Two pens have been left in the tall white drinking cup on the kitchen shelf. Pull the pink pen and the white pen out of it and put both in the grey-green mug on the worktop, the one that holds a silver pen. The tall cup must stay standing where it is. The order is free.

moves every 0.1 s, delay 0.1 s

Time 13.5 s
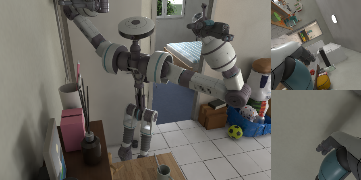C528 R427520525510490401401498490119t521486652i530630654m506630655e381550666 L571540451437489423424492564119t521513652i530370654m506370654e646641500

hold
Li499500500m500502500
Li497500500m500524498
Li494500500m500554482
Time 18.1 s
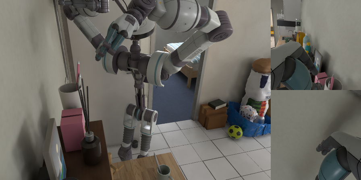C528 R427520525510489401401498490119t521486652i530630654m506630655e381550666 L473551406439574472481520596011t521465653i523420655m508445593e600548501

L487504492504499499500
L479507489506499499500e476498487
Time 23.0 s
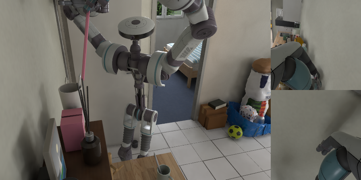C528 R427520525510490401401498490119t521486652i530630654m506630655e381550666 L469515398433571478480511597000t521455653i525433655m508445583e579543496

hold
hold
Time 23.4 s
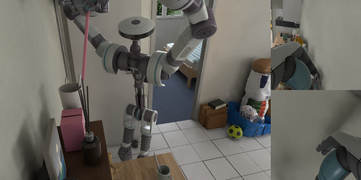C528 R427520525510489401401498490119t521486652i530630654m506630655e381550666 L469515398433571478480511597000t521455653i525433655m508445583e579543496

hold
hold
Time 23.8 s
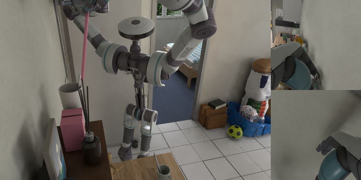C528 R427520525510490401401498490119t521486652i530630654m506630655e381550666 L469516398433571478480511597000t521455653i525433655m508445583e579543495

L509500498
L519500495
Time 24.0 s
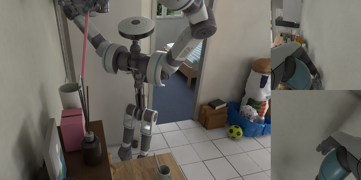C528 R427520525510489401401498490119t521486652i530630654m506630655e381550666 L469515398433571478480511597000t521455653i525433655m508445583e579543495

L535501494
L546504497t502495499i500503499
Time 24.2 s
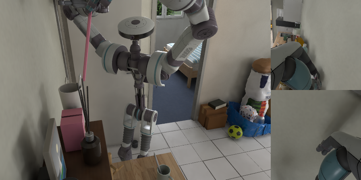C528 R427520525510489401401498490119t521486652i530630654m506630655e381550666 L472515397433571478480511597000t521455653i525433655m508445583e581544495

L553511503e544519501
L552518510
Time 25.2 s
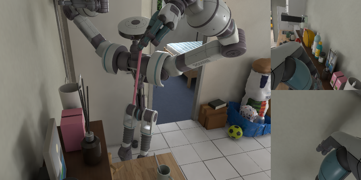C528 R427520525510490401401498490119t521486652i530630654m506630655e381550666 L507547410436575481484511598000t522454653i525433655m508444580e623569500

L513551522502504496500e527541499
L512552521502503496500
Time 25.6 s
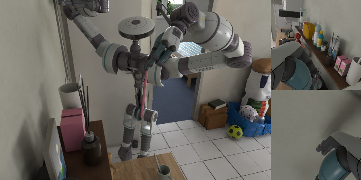C528 R427520525510489401401498490119t521486652i530630654m506630655e381550666 L512565418439577484489511599000t522454653i526433655m508444579e635585500

L513550522501504496500
L514550522501504496500
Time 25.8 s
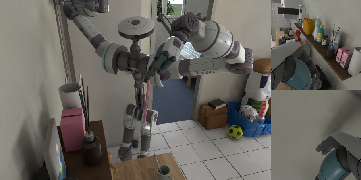C528 R427520525510490401401498490119t521486652i530630654m506630655e381550666 L515575423440579486490510599000t522454653i526433655m508444579e639593501

L514551522502503496500
L513551521502503496500
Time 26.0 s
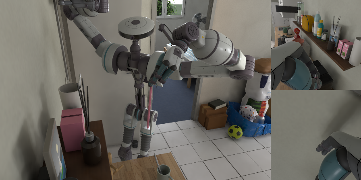C528 R427520525510489401401498490119t521486652i530630654m506630655e381550666 L518588428442581488494511599000t522454653i526433655m508444579e643603501

L512551521502503496500
L512551521501503496500
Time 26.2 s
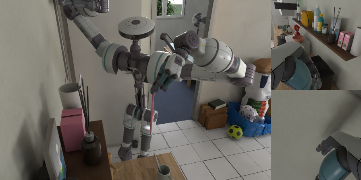C528 R427520525510489401401498490119t521486652i530630654m506630655e381550666 L520596432443582489495510599000t522454653i526433655m508444579e646614502

L513551521501503496500
L513551521501503496500e505559508
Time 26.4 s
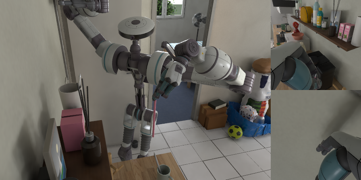C528 R427520525510490401401498490119t521486652i530630654m506630655e381550666 L523606436445583491497509600000t522454653i526433655m508444579e648626503

L513551519502503497500
L512553517502502497500
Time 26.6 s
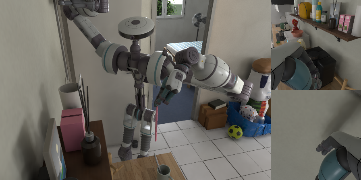C528 R427520525510490401401498490119t521486652i530630654m506630655e381550666 L526617440447584492499509600000t522454653i526433655m508444579e649638504

L510554514501502497500
L509555511
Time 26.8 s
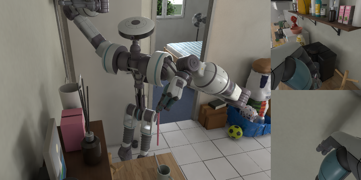C528 R427520525510490401401498490119t521486652i530630654m506630655e381550666 L529630445449586494502508600000t522454653i526433655m508444579e649651507

L508553507501501498500t502492498i500508498
L507549503t502495499i500504499e499542526
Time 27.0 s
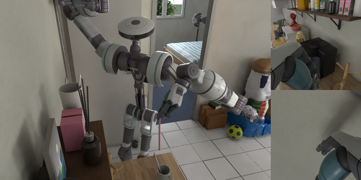C528 R427520525510490401401498490119t521486652i530630654m506630655e381550666 L531641448450586495503508600000t522454653i526433655m508444579e649664511

L505538501t502496499i500504499m500501501
L503526500m500501502
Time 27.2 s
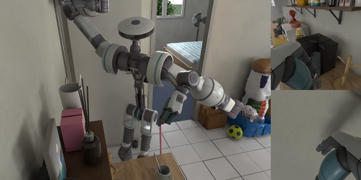C528 R427520525510490401401498490119t521486652i530630654m506630655e381550666 L533652448451587495503507600000t522454653i525433655m508444579e648673517

L501513500
Lt501496499m500500502
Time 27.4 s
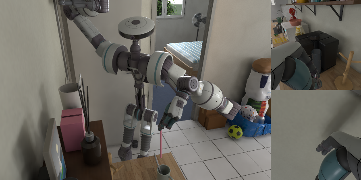C528 R427520525510489401401498490119t521486652i530630654m506630655e381550666 L534657448451587495503507600000t523454653i525433655m508445580e648678520

hold
hold
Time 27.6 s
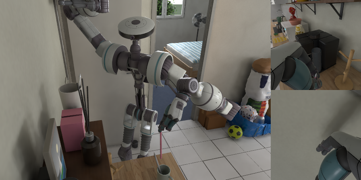C528 R427520525510490401401498490119t521486652i530630654m506630655e381550666 L534659448451587496504507600000t523454653i525433655m508445581e648679521

hold
hold
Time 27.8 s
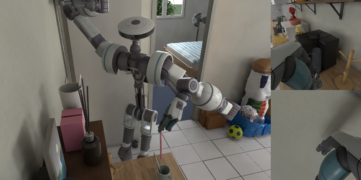C528 R427520525510490401401498490119t521486652i530630654m506630655e381550666 L533659448451587496503507600000t523455653i525433655m508445582e648678521

hold
L500499500
hold
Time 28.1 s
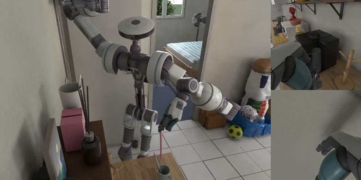C528 R427520525510489401401498490119t521486652i530630654m506630655e381550666 L533659448451587496503507600000t523455653i525433655m508445582e648678521

hold
hold
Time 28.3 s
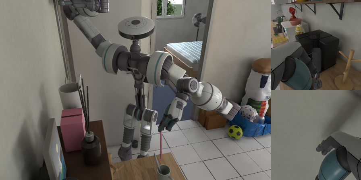C528 R427520525510490401401498490119t521486652i530630654m506630655e381550666 L533658448451587496504507600000t523455653i525433655m508445582e648678521

L497507496499502498500
L494515492499504496500
L492525488499505495500
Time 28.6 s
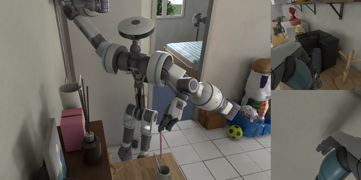C528 R427520525510489401401498490119t521486652i530630654m506630655e381550666 L533659448452587496504507600000t523455653i525433655m508445582e648678521

L493532487499505495500
L498537490t500495498
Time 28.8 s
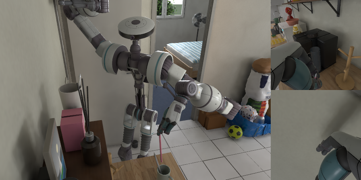C528 R427520525510489401401498490119t521486652i530630654m506630655e381550666 L532664446455589497508508599000t523455653i525433655m508445582e649676520

L503539496500502499500t500494498i501505498
L507540500t500493498i501507498m500500499e500523525
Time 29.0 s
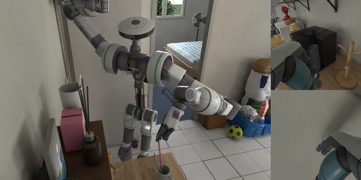C528 R427520524510490401401498490119t521486652i530630654m506630655e381550666 L531671443457590498511508599000t522455653i525433655m508445582e649677521

L508540501t501496499i501504499e499522526
L507537501499499500500
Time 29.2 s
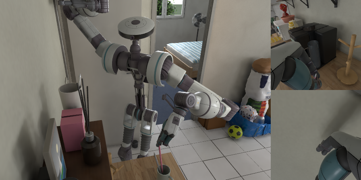C528 R427520525510490401401498490119t521486652i530630654m506630655e381550666 L532679443457590499512507599000t522454653i525433655m508445582e648682526

L505533500m500500501
L504526500
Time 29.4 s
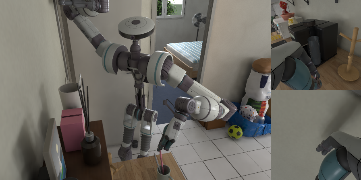C528 R427520525510489401401498490119t521486652i530630654m506630655e381550666 L534687443457590498512508599000t522455653i525433655m508445581e648687531

L503517500
L502509500
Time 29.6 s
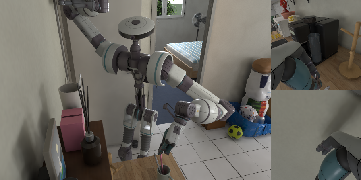C528 R427520525510490401401498490119t521486652i530630654m506630655e381550666 L534692443457590498512508599000t522455653i525433655m508445582e648690535

hold
hold
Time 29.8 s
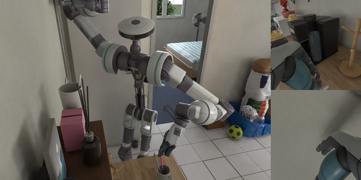C528 R427520525510490401401498490119t521486652i530630654m506630655e381550666 L535695443457590498512508599000t522454653i525433655m508445582e648692537

Lt500495499i500505498
Lt500494499i500506498m500500499
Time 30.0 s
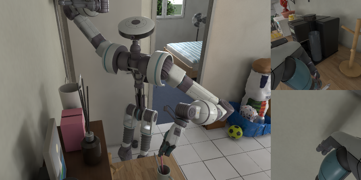C528 R427520525510489401401498490119t521486652i530630654m506630655e381550666 L535695443457590497512508599000t522454653i525433655m508445582e648692537

L500501500t500497499i500503499
Lt500501500i501500500m500500501
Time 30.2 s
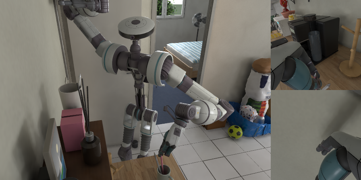C528 R427520525510490401401498490119t521486652i530630654m506630655e381550666 L535695443457590498512508599000t522454653i525433655m508445582e648692537

Li500499500m500500501
Lt500501500i500499500
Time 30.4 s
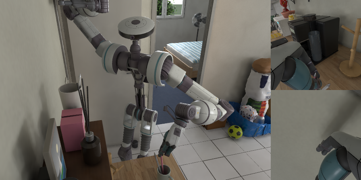C528 R427520525510490401401498490119t521486652i530630654m506630655e381550666 L535695443457590498512508599000t522454653i525433655m508445582e648692537

Lt500501500i500499500
Lt500502500i500498500
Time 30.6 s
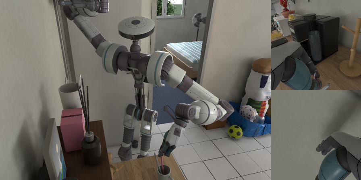C528 R427520525510490401401498490119t521486652i530630654m506630655e381550666 L535695443457590498512508599000t522455653i525432655m508445582e648692537

Lt500505500i499495500
Lt500506500i499492500m500501505
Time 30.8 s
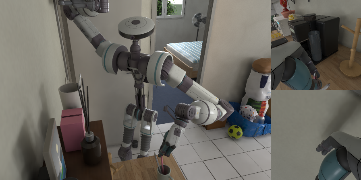C528 R427520525510490401401498490119t521486652i530630654m506630655e381550666 L535695443457590498512508599000t522456653i525431655m508445582e648692537

Lt500504500m500501506
Lt499501500m500499505
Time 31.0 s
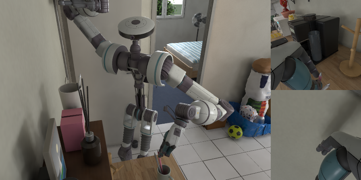C528 R427520525510489401401498490119t521486652i530630654m506630655e381550666 L535695443457590498512508599003t522460653i524427655m508445584e648692537

Lm500500503
Lm500500503
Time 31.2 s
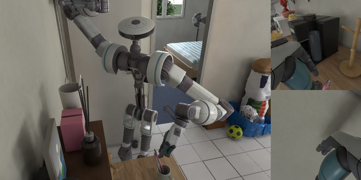C528 R427520525510489401401498490119t521486652i530630654m506630655e381550666 L535695443457590498512508599006t522461653i524424655m508446588e648692537

Lt500499500
Lm500500502
Lm500500502
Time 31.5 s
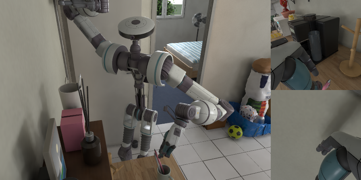C528 R427520525510489401401498490119t521486652i530630654m506630655e381550666 L535695443457590498512508599005t521460653i524423655m508445591e648692537

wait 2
L498491500t500504500i499497499
L496480500
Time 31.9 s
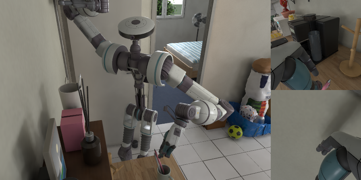C528 R427520525510490401401498490119t521486652i530630654m506630655e381550666 L535695443457590498512508599005t521460653i524423655m508445593e648692537

L493464499i499497500
L491454498e503470467
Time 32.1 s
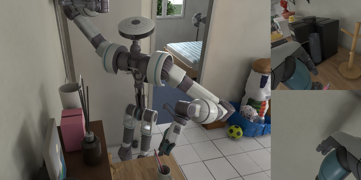C528 R427520525510489401401498490119t521486652i530630654m506630655e381550666 L534690443457590498512508599010t521463653i523421654m508445593e648690534

L488446495500499501500e503461461
L487445492e502456460
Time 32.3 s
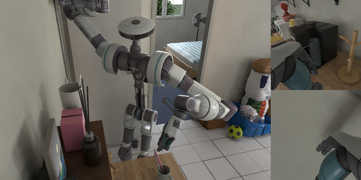C528 R427520525510489401401498490119t521486652i530630654m506630655e381550666 L532680443457590497511508599011t521464653i523420655m508445593e648685528

L485444488500498502500e500451460
L484444485500497503500e500446463
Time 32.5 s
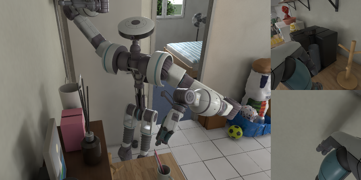C528 R427520525510489401401498490119t521486652i530630654m506630655e381550666 L529668441456590497510508599011t521464653i523420655m508445593e649676520

L483447484500497504500e500439468
L483447483500496505500e500434474
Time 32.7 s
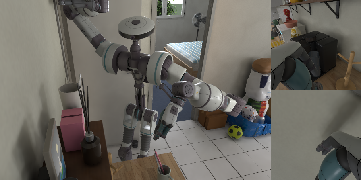C528 R427520525510489401401498490119t521486652i530630654m506630655e381550666 L526657438455589496507508599011t521464653i523420655m508445593e649665512

L483447483500496505500
L483446483499496504500
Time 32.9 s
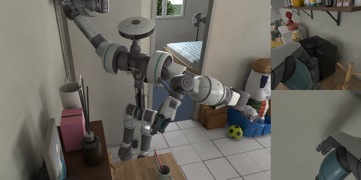C528 R427520525510490401401498490119t521486652i530630654m506630655e381550666 L522647434452588495504508600011t521464653i523420655m508445593e649651506

L483446483499496504500
L483446483499496504500
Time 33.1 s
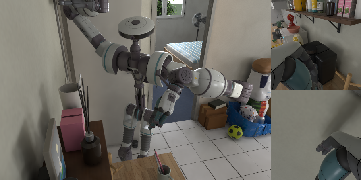C528 R427520525510490401400498490119t521486652i530630654m506630655e381550666 L519636431450586493501509600011t521464653i523420655m508445593e648636503

L483447483500496505500
L483447482499496505500e485439496
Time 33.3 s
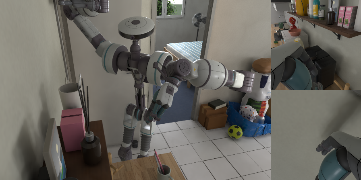C528 R427520525510489401400498490119t521486652i530630654m506630655e381550666 L516627428449585492499509600011t521464653i523420655m508445593e647620501

L483447482499496504500e483445497
L483448482499496504500
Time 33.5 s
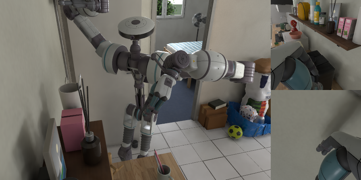C528 R427520525510489401400498490119t521486652i530630654m506630655e381550666 L511614423446583490495509599011t521464653i523420655m508445593e644607501

L483447482499496504500
L484447482499496504500
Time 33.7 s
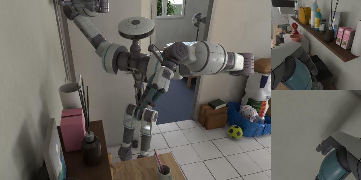C528 R427520525510490401400498490119t521486652i530630654m506630655e381550666 L508603420444582488493509599011t521464653i523420655m508445593e639596500

L483446483499496504500
L483447483499496504500
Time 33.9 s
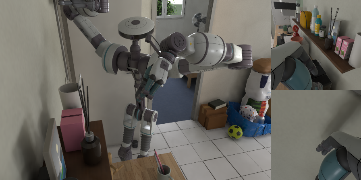C528 R427520525510489401400498490119t521486652i530630654m506630655e381550666 L504592416442581486490509599011t521464653i523420655m508445593e635586500

L480448482499496504500e472463497
L477451481500496504500
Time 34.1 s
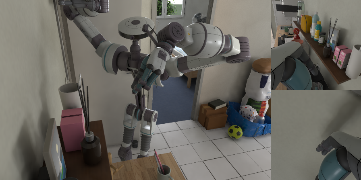C528 R427520525510489401400498490119t521486652i530630654m506630655e381550666 L500581413441579485487509599011t521464653i523420655m508445593e629577500

L471455481500496504500
L465460481499496504500
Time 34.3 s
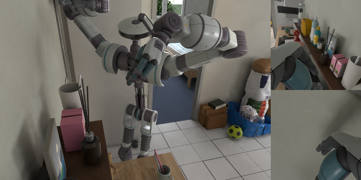C528 R427520525510489401401498490119t521486652i530630654m506630655e381550666 L495571409439578484484508598011t521464653i523420655m508445593e623569499

L459469482
L457479484499498502500
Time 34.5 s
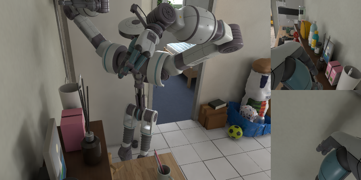C528 R427520525510490401400498490119t521486652i530630654m506630655e381550666 L488563405438576482482508598011t521464653i523420655m508445593e615562498

L463490488
L475496492
